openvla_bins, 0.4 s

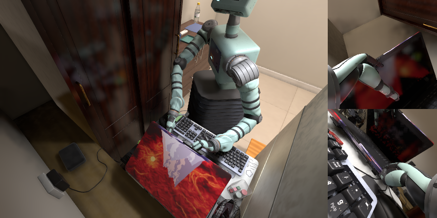R 27 156 957, -19 90 39, -34 31 -89, 0, tips 27 65 80, 25 94 101, 4 34 54. L 109 193 710, -86 50 -7, 25 54 80, 55, tips 12 11 103, 14 -77 107, 5 -37 62. Camera 836, 2 -67 -74

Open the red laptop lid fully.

128 128 128 128 128 128 0 128 128 128 127 127 128 128 128 128 98 127 73 135 121 102 202 128 128 128 127 121 126 128 128 128
